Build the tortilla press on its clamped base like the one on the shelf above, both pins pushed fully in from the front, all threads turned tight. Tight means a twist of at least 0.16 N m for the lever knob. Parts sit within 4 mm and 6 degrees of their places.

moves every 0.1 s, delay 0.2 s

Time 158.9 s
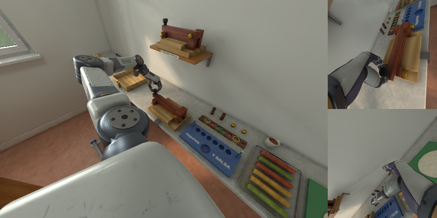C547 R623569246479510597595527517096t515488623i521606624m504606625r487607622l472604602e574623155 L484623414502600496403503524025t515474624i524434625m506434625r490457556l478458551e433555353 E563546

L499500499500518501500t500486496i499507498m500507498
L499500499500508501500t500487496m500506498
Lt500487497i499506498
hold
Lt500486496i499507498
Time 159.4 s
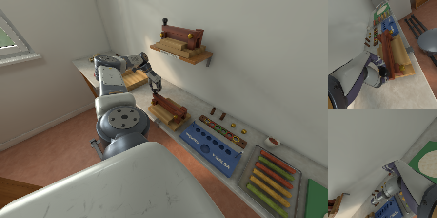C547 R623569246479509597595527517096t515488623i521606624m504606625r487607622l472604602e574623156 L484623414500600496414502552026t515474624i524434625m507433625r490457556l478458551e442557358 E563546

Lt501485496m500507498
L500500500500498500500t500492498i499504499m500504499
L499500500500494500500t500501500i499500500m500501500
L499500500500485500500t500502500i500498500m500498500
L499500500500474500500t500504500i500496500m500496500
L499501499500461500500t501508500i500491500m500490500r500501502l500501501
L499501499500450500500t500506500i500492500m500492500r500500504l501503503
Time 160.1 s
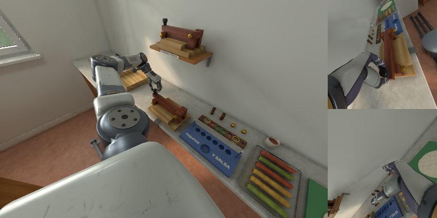C547 R623569246479509597595527517096t515488623i521606624m504606625r487607622l472604602e574623156 L484623414501600496406502534031t515477624i524432625m507431626r490457556l478458551e436555355 E563546

L499500498500445500500r500501503l501502505e460476467
L500499498501446500500r500502506
L500499499501451500500l500500502
L501499500501463499500r500501505l500500503
L501499500500475499500r500500502
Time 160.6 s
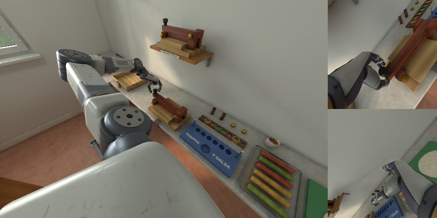C547 R623569246479509597595527517096t515488623i521606624m504606625r487607622l472604602e574623156 L484624414502600497409501458045t515483624i524424625m507423626r490459562l479461556e422547344 E563546

L501500500500482500500r500500502
L500500500500484500500l500500502e510478502
L500500500500484500500e512478503
L500500500500483500500e517474504
L500500500500483500500e525469507
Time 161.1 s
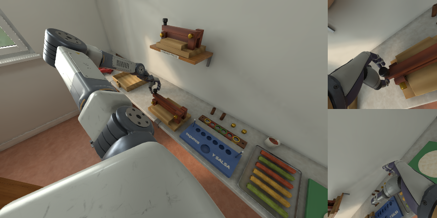C547 R623569246479509597595527517096t515488623i521606624m504606625r487607622l472604602e574623156 L484623414504600499435502424045t515483624i524424625m507423626r490460566l478461559e424531342 E563546

L501500499500484500500e525472507
L502500499500486499500e518482505
L501501499500487499500
L499500500500487500500
L499500500500487500500
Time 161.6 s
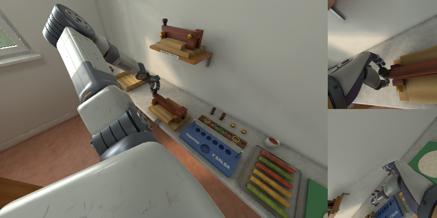C547 R623569246479509597595527517096t515488623i521606624m504606625r487607622l472604602e573623156 L484624414504600500457502410045t515483624i524424625m507423626r490460566l478461560e431522344 E563546

L499500501500487500500
L501501500500488500500
L502500500500488500500
L501500500500488500500
L499500500500484500500
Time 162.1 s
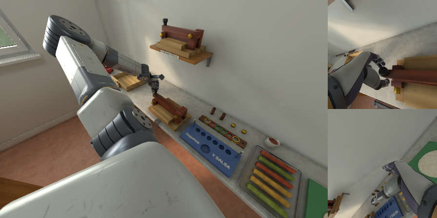C547 R623569246479509597595527517096t515488623i521606624m504606625r487607622l472604602e574623156 L484624414504600501475502403045t515483624i524424625m507423626r490460566l478461560e428527343 E563546

L500500500500469500500e506510509
L501500500500454500500t500494500i500506500m500507500
L502500500500451500500t500497500i499502500m500502499
L502500500500458501500t501485498i499507499m499507498r500500498l501500498
L501500500500471501500t500496500i500505500m500505500r499500500l501500500
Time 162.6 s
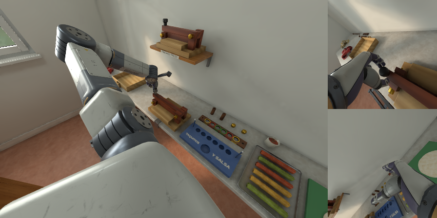C547 R623569246479509597595527517096t515488623i521606624m504606625r487607622l472604602e574623156 L484623414503600503533502405038t515480624i524427625m507427625r490460566l478461560e430534348 E563546

L500501500499484500500t500498501m500504501r500500501
L499501499499496500500t500500501i500499500m500501500r500500501
L500501499500506500500t502485496i499506498m499506497r500500498l500500499
L500500499500520500500t503472490i498512497m499512495r500500497l500500497
L499500500500533500500t503470488i498515496m499515494r500500497
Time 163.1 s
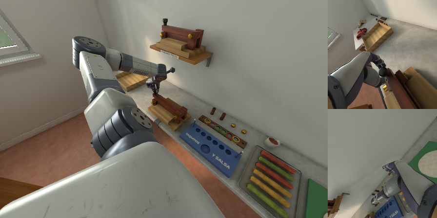C547 R623569246479509597595527517096t515488623i521606624m504606625r487607622l472604602e574623156 L484624414502600504554502416027t515473624i523431625m506430625r490460566l479461559e433539352 E563546

L498500500500546500500t502470488i498517495m500516494r500500497l501499497
L498500500500552500500r500500497
L499500500500540500500t501472489m500515495r500500497l501499498
L499500500500523500500t500475491i499514496m500514496r500500497l500500498
L500500501500512500500t499477492i499513497m500512496l500500498
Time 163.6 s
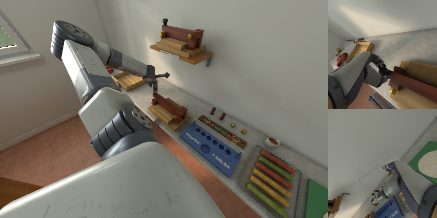C547 R623569246479509597595527517096t515488623i521606624m504606625r487607622l472604602e574623156 L484624414503600501489502401024t517471624i523432625m505432624r490460561l479460555e428528345 E563546

L500500501500510500500t499479493i499511497m501511496r500499497l500500498
L500500500500510500500t498482494i498509498m501509497l500499498
L500500500500510499500t498484495i499508498m500508497
L500501500500509500500t499486496i499507498m500507498r500499499l500499499
L500500500500509500500t499486496
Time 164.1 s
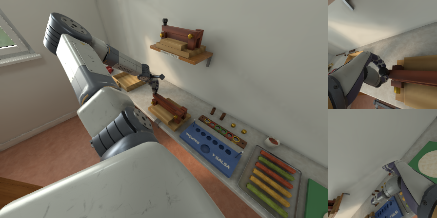C547 R623569246479509597595527517096t515488623i521606624m504606625r487607622l472604602e574623156 L484624414504600501471502404025t515472624i524433625m506431625r490459557l478459552e429525344 E563546

L500501500500510500500r499499499
L500501500500510500500t499484495m500508497r499499499e509491502
L500501499499510500500t500483495i499508498m500509497r500498499e509492502
L500501499499510500500t500482495
L498500501500509500500t500481494i498509498m500510497e504497501
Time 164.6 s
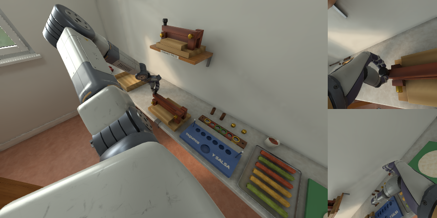C547 R623569246479509597595527517096t515488623i521606624m504606625r487607622l472604602e574623156 L484624414504600500455501411025t515472624i524433625m506431625r490458556l478458551e433521345 E563546

L498499502501509500500
L499500501501509500500
L501500500500510500500t500482495m500509497
L500500500500511500500
L501501500500511500500
